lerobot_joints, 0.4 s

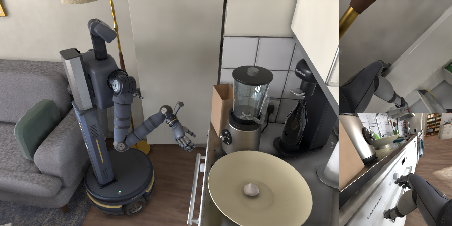R joints -21 10 32 138 146 91 -68, 288 -562 823, 54 -53 -65, -64 -76 8, 85, tips 15 -3 124, 21 96 126, 4 97 125, -13 97 122, -28 98 106. L joints -35 30 -21 113 -120 -33 -142, 385 181 729, 72 -69 -6, -69 -71 -13, 96, tips 15 12 123, 21 -106 124, 4 -106 125, -13 -107 122, -28 -104 102. Torso joints 585. Camera -331 -1328 1728, 43 69 -59, 83 -56 -5
{"right_j1.pos": -20.5, "right_j2.pos": 10.2, "right_j3.pos": 32.4, "right_j4.pos": 138.3, "right_j5.pos": 146.4, "right_j6.pos": 91.5, "right_j7.pos": -68.2, "right_grip.pos": 88, "right_thumb_x.pos": 14.8, "right_thumb_y.pos": -3.0, "right_thumb_z.pos": 124.5, "right_index_x.pos": 21.3, "right_index_y.pos": 96.4, "right_index_z.pos": 125.8, "right_middle_x.pos": 3.7, "right_middle_y.pos": 96.9, "right_middle_z.pos": 125.3, "right_ring_x.pos": -13.0, "right_ring_y.pos": 96.8, "right_ring_z.pos": 122.0, "right_little_x.pos": -27.6, "right_little_y.pos": 97.6, "right_little_z.pos": 105.8, "left_j1.pos": -35.3, "left_j2.pos": 30.3, "left_j3.pos": -20.7, "left_j4.pos": 113.4, "left_j5.pos": -120.4, "left_j6.pos": -32.9, "left_j7.pos": -142.3, "left_grip.pos": 100, "left_thumb_x.pos": 15.1, "left_thumb_y.pos": 12.0, "left_thumb_z.pos": 123.1, "left_index_x.pos": 21.1, "left_index_y.pos": -105.6, "left_index_z.pos": 124.3, "left_middle_x.pos": 4.0, "left_middle_y.pos": -106.2, "left_middle_z.pos": 125.3, "left_ring_x.pos": -12.5, "left_ring_y.pos": -106.9, "left_ring_z.pos": 121.6, "left_little_x.pos": -28.1, "left_little_y.pos": -104.4, "left_little_z.pos": 102.2, "t1.pos": 584.6}

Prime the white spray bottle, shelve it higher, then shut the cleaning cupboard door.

{"right_j1.pos": -20.4, "right_j2.pos": 10.3, "right_j3.pos": 32.3, "right_j4.pos": 138.3, "right_j5.pos": 146.4, "right_j6.pos": 91.5, "right_j7.pos": -68.3, "right_grip.pos": 89, "right_thumb_x.pos": 14.6, "right_thumb_y.pos": -3.7, "right_thumb_z.pos": 124.5, "right_index_x.pos": 21.3, "right_index_y.pos": 96.3, "right_index_z.pos": 125.8, "right_middle_x.pos": 3.8, "right_middle_y.pos": 97.0, "right_middle_z.pos": 125.3, "right_ring_x.pos": -13.0, "right_ring_y.pos": 97.0, "right_ring_z.pos": 122.0, "right_little_x.pos": -27.8, "right_little_y.pos": 97.2, "right_little_z.pos": 105.8, "left_j1.pos": -32.5, "left_j2.pos": 43.3, "left_j3.pos": -30.7, "left_j4.pos": 119.6, "left_j5.pos": -126.6, "left_j6.pos": -22.4, "left_j7.pos": -139.6, "left_grip.pos": 100, "left_thumb_x.pos": 15.0, "left_thumb_y.pos": 12.0, "left_thumb_z.pos": 123.1, "left_index_x.pos": 21.4, "left_index_y.pos": -105.5, "left_index_z.pos": 124.0, "left_middle_x.pos": 4.0, "left_middle_y.pos": -106.2, "left_middle_z.pos": 125.3, "left_ring_x.pos": -12.6, "left_ring_y.pos": -106.9, "left_ring_z.pos": 121.5, "left_little_x.pos": -28.1, "left_little_y.pos": -104.4, "left_little_z.pos": 102.2, "t1.pos": 584.6}
